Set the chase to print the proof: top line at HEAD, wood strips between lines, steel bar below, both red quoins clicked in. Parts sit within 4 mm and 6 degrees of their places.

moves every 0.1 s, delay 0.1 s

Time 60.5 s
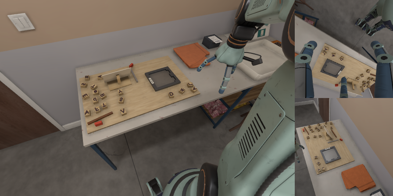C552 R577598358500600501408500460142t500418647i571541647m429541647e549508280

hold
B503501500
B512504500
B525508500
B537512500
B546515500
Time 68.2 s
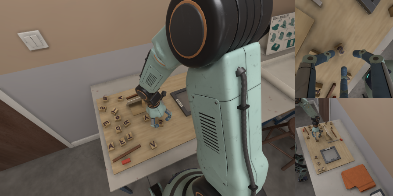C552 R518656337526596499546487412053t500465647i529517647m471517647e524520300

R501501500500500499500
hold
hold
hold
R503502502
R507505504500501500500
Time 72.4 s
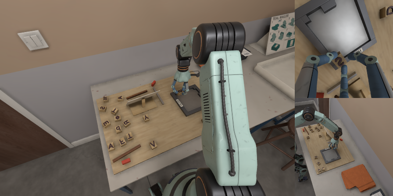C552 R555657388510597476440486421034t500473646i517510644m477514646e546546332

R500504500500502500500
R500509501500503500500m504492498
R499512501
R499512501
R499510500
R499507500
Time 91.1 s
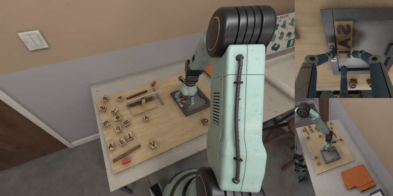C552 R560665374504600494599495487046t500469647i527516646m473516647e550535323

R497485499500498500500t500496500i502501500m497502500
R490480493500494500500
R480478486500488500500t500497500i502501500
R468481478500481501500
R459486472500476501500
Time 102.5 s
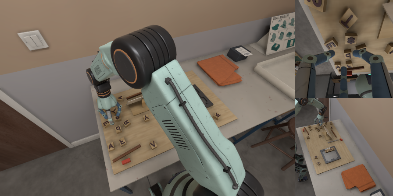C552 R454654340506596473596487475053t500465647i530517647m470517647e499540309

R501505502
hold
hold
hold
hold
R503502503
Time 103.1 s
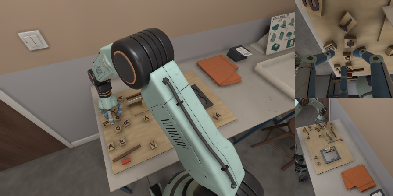C552 R454656341506596473596487474053t500465647i530517647m470517647e499542310

R507505506500499500500
R509508507
R509510507
R506511505
R504512503
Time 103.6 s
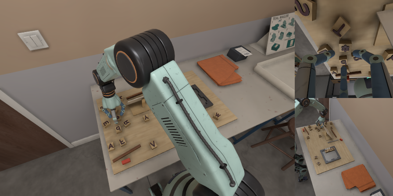C552 R458660344506596473596487475053t500465647i530517647m470517647e500543312

R502512501
R500511500t500505500i495497500m505498500
R499507500
R500504500t500505500i495497500m505498500
R500503500t500505500i495497500m505497500
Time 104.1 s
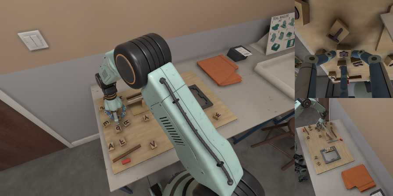C552 R459665345506596474596487475045t500469647i526515647m474515647e499546314

Rt500502499i498499499m502499499
Rt500505499i494497498m505497498
Rt500505498i493496497m505497498
Rt500506498i493495497m505497498
Ri494494498m504497499
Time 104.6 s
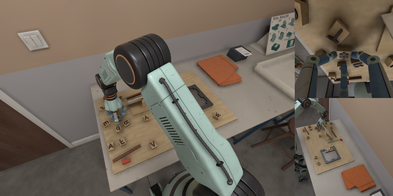C552 R459666345506596474596487475036t500472646i522515646m480512645e499547314

R500498499i495493498
R500493497
R499485492
R501476485
R506469480
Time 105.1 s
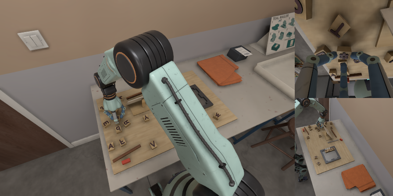C552 R458661342506596474596487475033t500473646i522515646m483510644e499544313

R519466478500499500500
R533469479500498500500i496492498
R548475484499498500500
R557482490499497499500
R560489497499497499500
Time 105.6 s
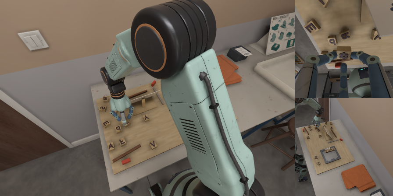C552 R475646332506596474597487477033t500472646i523514646m483510644e511527302

R562492501499497499500
R563495505500497499500
R563497508500497499500
R562498510500497499500
R561500512500497499500
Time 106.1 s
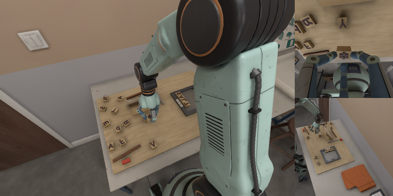C552 R509642334508596474598487483034t500472646i523514647m483510644e527517297

R561502514500497499500
R561503516
R561504519500498499500
R559506521500497499500
R557510524500497499500
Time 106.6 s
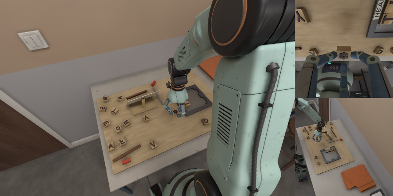C552 R541644342509596475598487487034t500472646i523514647m483510644e539517300

R554513526500497499500
R545516528
R536519529500498499500
R522521526
R510520521
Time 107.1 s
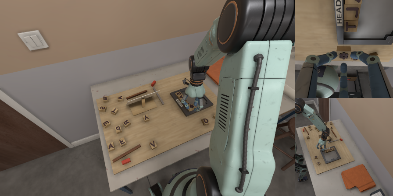C552 R565651355510596474599487491034t500472646i523514647m483510644e549525313

R504516514
R501510508
hold
hold
hold
R500501500
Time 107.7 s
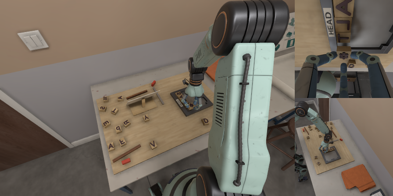C552 R567657361511596475599486491034t500472646i523514647m483510644e551531320

hold
R500500500
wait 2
R500504500500498500500
R500508501501497500500
R499508501
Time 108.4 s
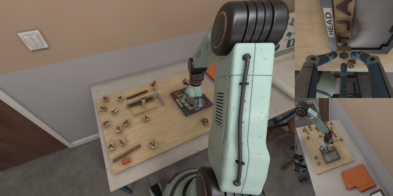C552 R567658361511596475599486492034t500472646i523514647m483510644e551532321

R499506501
R499504501
R498502502
R499503502
R500506501
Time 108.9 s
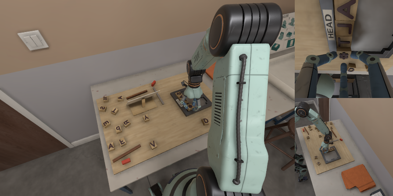C552 R566661362512596476599486493034t500472646i523514647m483510644e550533322

R500507500
R500507499
Ri496492498
hold
R500500500
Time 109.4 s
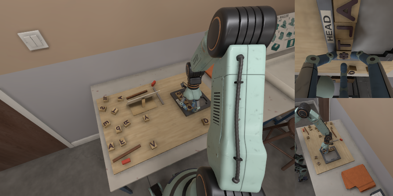C552 R566664362512596476599486493034t500472646i523514647m483510644e551535324

hold
Rt500504499i496494498
Rt500501500i499498500
Rt500499500i501501500m499501500
R500500500499500499500t500497500i503502500m497502500
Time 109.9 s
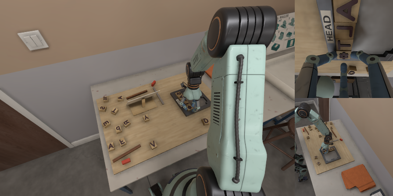C552 R566664362512596476599486493034t500472646i524514647m483510644e551535324

Rt500497499m496502500
R500500501500500500500i502501500
Rt500498500
R500499500t500500501i501500500m495503502
R500493501m495503502
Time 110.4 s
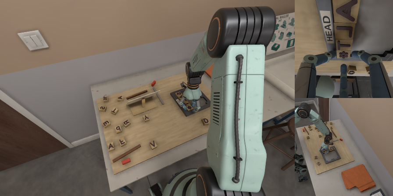C552 R566664362512596475599486493041t500469646i526516647m479512644e550535324

R499486504500498501500t500504500i495497499m501500502
R496480513500494502500t500505500i495497500m503499501
R490477524500489503500t500505500i495497500
R480480532500482505500t500505500i497498500
R470485537500475508500t500503499i496497498m505497498
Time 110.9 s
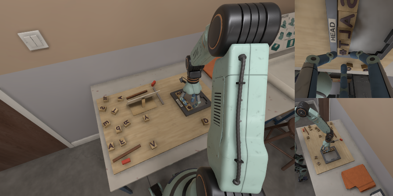C552 R564656367512597477599488502036t500473647i523513647m479512647e549533322

R463489537500470509500t500501500i499499500m501500500
R459492534500468509500t500501500
R457495530501468508500m498501501
R454497528502466508500
R453498526502466508500
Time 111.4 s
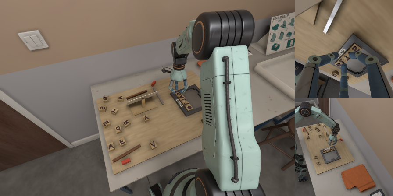C552 R544650386509598483584502554031t500476646i521512647m480512646e541538326

R453499523502466508500
R453500520502466507500
R451501518502465506500
R451502514503465506500
R449504511503464506500
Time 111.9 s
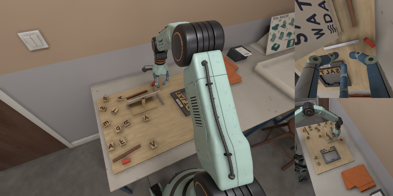C552 R518650398505599490534508594032t500476646i521512647m480512647e531546330

R449505506503465505500
R451507501504467504500
R456509494504471504500
R463511489503476503500
R474513486502483502500
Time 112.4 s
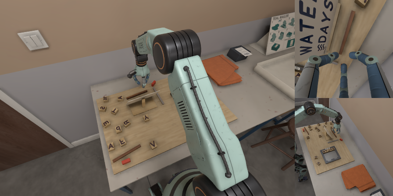C552 R492653401501600498472502596032t500476646i521512647m480512647e519551329

R485514485501490501500
R493511489
R498508495500499500500
R499505498
hold
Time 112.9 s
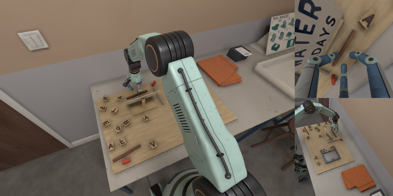C552 R483659395499600500455499589032t500476646i521512647m480512647e515550328

hold
hold
hold
R500506500
R500511499
R500515499
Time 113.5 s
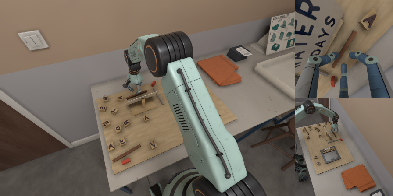C552 R483661395499600500455500589032t500476646i521512647m480512647e515551328

R500516500t500505500i494497500m505497500
R500515500t500506500i496497500m504498500
R500511500t500504499i494497498m506497498
R500507500t500504500i496497500m504498500
R500504500t500504500i496498500m504498500
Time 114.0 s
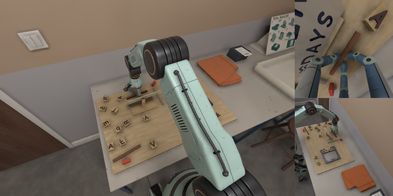C552 R483668394499600500455500589021t500482646i516509646m484509646e514555330

hold
Rt500498500i501500500m504497500
Rt500502498i497497498m503498498
R500501500t500507497i492495496m506495496
Rt500511495i487493493m510493493
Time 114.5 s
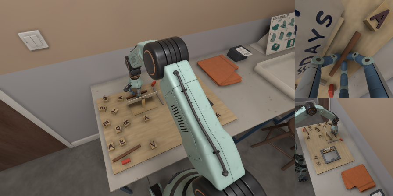C552 R483669394499600500455500589016t500482646i513508646m488508646e514556330

Ri489493494
R500499501t500510496i494493496
R500494505i496494497m505494497
R501489512500499500500
R506483521500496500500i495494496
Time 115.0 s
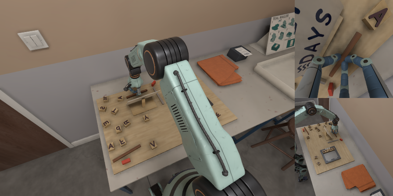C552 R483667396499600500455500589008t500484646i507507644m493507644e514556330

R513479528500493500500
R528480529501486501500
R543484524501478501500
R554487516501473500500
R558491507501472499500
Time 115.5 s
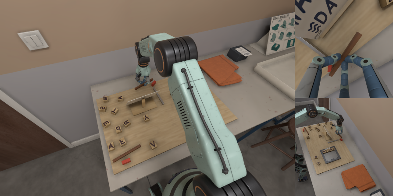C552 R498658409498600501433498574008t500484646i507507644m493507644e521557334

R559494500501471499500
R560497495501470500500
R558498491501471500500
R560499487502471499500
R558500484501471499500
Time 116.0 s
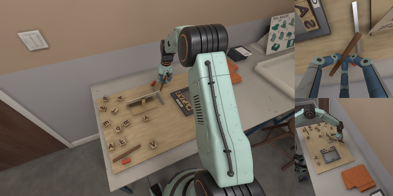C552 R530655408498600503404497529008t500484646i507507644m493507644e537548332

R558501481501471498500
R556502477501472498500
R553504474501473499500
R544506472501477499500
R536507470500481499500
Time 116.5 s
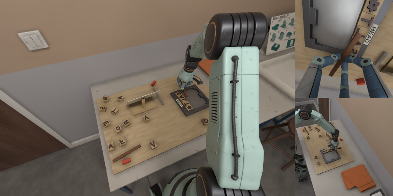C552 R560657396498600505402499478008t500484646i507507644m493507644e551539327

R523507471500486499500
R512508476500492499500
R505507483500496499500
R501505489
R499503495
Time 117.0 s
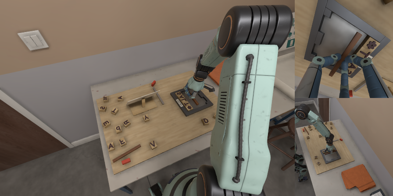C552 R569661383498600506408501461008t500484646i507507644m493507644e556534323

hold
hold
R500500500
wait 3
R501504499502499498500
R501507499503499497500i496494497m506494496
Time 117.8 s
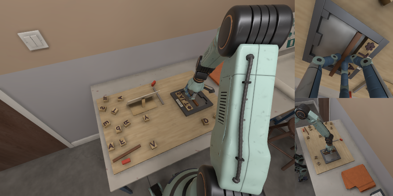C552 R569661382498600505408501461008t500484646i507507644m493507644e556534322

R500508499502499498500
R500508499
R500505498i495494496m505494496
R501502497
R501503498500500499500
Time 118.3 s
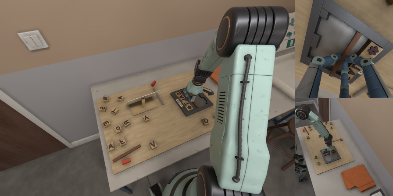C552 R570665382501600508409504460008t500484646i507507644m493507644e556535323

R500506499499500499500
R500507500497500499500
R500506501497500499500
hold
hold
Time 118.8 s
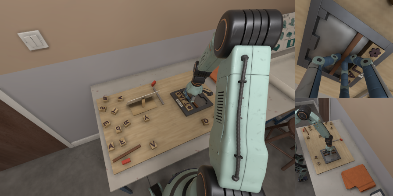C552 R570667382503600505409505459008t500484646i506507643m493507643e555537325

hold
Rt500505498i498497499m502497499
Rt500501500i499500500m501500500
Rt500498500i502501500m498501500
Rt500496500i504502500m496502500
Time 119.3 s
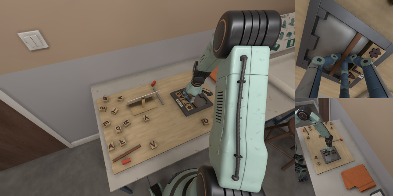C552 R570668382503600505409505459009t500483647i507508644m493507644e555537325

hold
hold
Ri505501501m496501501
Ri506501502m495501502
Ri506501502m494501502
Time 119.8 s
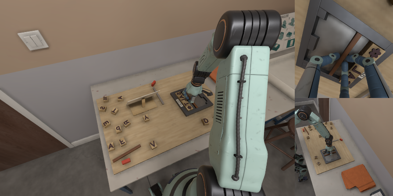C552 R570668382503600505409505459017t500479647i511510644m489509644e555537325

Ri505501502
R500500500497501503500t500497500i505502501m494502501
R499499500492501510500
R499497500490501517500t500495500i506502501m494503501
R500496501490501520500i504502500
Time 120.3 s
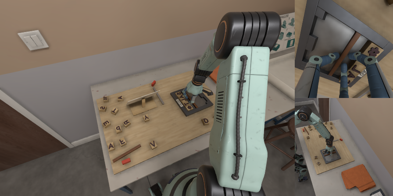C552 R569667382497600500408497460029t500477647i519511646m481511646e558539327

R501494502491500521500t500495500i506503500m495503500
R501494502492500520500t500496500i504502500
R500495501493500517500t500495500i505503500m495503500
R499497500494500513500t500496500
R497498499496500509500t500496500i503502500m497502500
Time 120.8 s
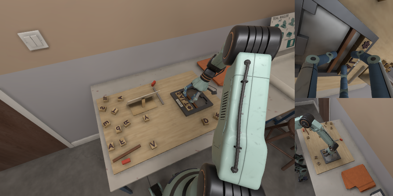C552 R568664382462591484416459464042t500471647i525515647m475515646e568549331

R494499497i502501500m498501500
R491499496
R488499495
R489500495
R491500495
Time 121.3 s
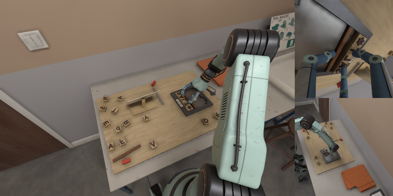C552 R564663380455587481420451465050t500467647i528516647m472517647e569550332

R493500496
R495500498
hold
hold
hold
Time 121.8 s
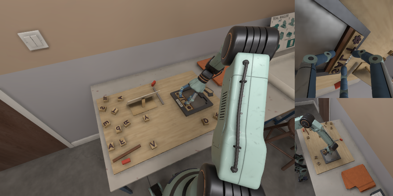C552 R561663378455587481420451465050t500466647i528516647m472517647e567548331

R502499501
R503499501t500501500
hold
hold
hold
R500493498
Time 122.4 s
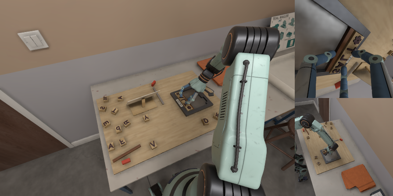C552 R562663379455587481420451465050t500467647i528516647m472517647e568548332

R499485494499502499500t500498500i502501500m498501500
R493481483497508497500
R484481472495514494500
R472484465493521492500
R463488463491527490500
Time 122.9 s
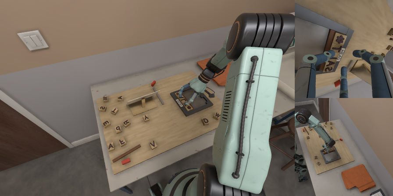C552 R557655370458589483413455481053t500466647i530517647m470517647e564539325

R457491464490530489500
R454493466491532489500
R453496469491533490500
R452497472492534490500
R450497475493535491500
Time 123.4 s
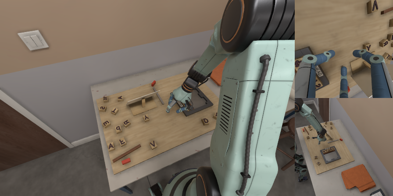C552 R533652352468594490412475541054t500466647i530517647m470518647e549522310

R450498477494535491500
R450499479494535492500
R449499481495536493500
R450500484496536494500
R450501487497535494500
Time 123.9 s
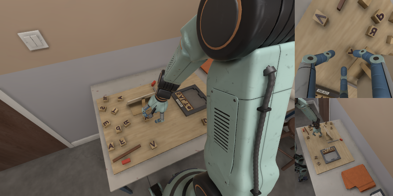C552 R506651340480598498454492588054t500466647i530517647m470518647e534516298

R450502491498535495500
R451502494499535495500
R454503499499533496500
R456505504500531497500
R464507509501526498500
